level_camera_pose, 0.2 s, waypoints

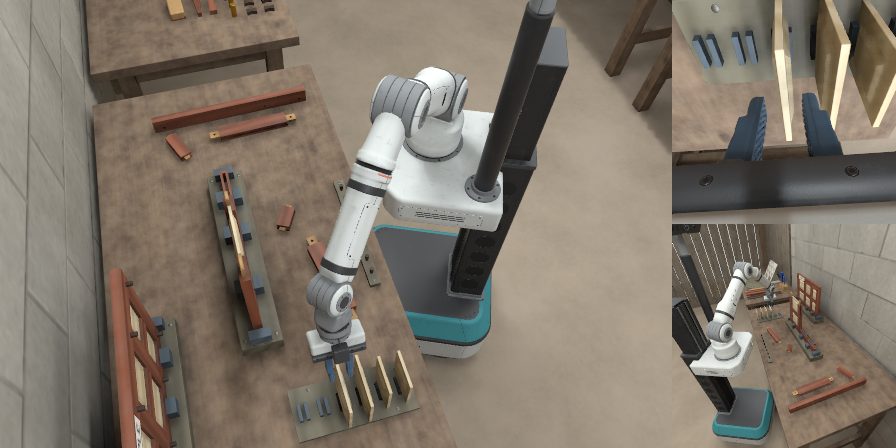R 4 1195 446, 9 94 -33, 96 0 28, 28. Base. Camera 1334, 0 82 57, 100 0 0
R501799361509594467596500528028 B500500500

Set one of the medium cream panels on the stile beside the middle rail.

R501802360509594468596500528028
